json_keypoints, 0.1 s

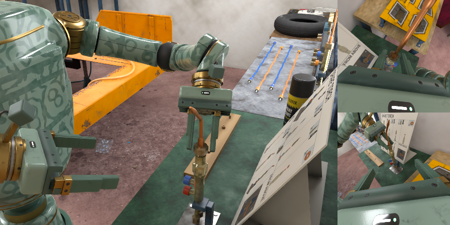R 428 -114 286, 54 75 -37, 81 -58 0, 110. L 539 76 232, 19 -67 -72, -96 -29 1, 37. Base. Camera 719 -432 602, -39 78 -48, 90 44 -1
{"right": {"points": [363.0, -204.9, 330.9, 375.2, -76.5, 286.3, 480.8, -152.3, 286.5]}, "left": {"points": [516.3, 156.5, 318.3, 511.9, 67.7, 232.8, 566.5, 84.0, 232.1]}, "base": [0.0, 0.0, 0.000]}

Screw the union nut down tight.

{"right": {"points": [363.2, -205.7, 330.4, 375.5, -77.3, 285.9, 481.0, -153.2, 286.0]}, "left": {"points": [484.4, 137.3, 319.9, 517.5, 54.7, 234.4, 560.3, 92.2, 233.8]}, "base": [-0.1, -0.1, 0.000]}
